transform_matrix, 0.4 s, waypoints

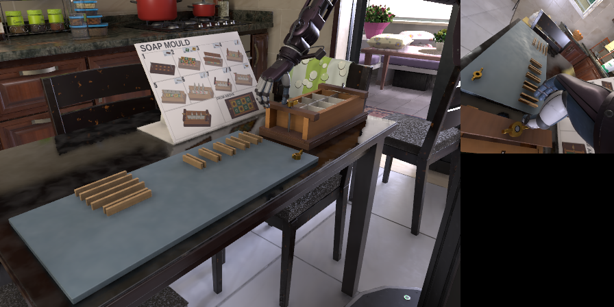R 320 -408 879, 0 1 -100, 98 21 0, 43, tips 16 12 104, 18 67 105, 3 68 105, -11 68 102, -23 70 92. Base. Camera 719 471 1166, -27 -87 -42, -96 30 -1
matrix: -0.213 0.977 0.001 0.320 0.977 0.213 0.005 -0.408 0.005 0.002 -1.000 0.879; gripper: 0.043; thumb: 0.016 0.012 0.104; index: 0.018 0.067 0.105; middle: 0.003 0.068 0.105; ring: -0.011 0.068 0.102; little: -0.023 0.070 0.092
base: 0.000 0.000 0.000

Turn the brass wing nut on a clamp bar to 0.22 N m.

matrix: -0.337 0.941 -0.003 0.291 0.941 0.337 0.000 -0.416 0.001 -0.002 -1.000 0.878; gripper: 0.042; thumb: 0.010 0.012 0.104; index: 0.017 0.067 0.105; ring: -0.010 0.069 0.102
